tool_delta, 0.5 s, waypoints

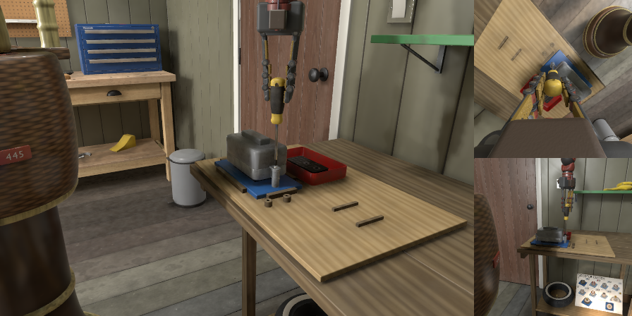R 90 122 756, 0 100 0, -96 0 27, 31. Base. Camera 377, 0 34 94, 100 0 0

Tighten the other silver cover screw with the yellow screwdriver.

R501498501500499366491 B500500500
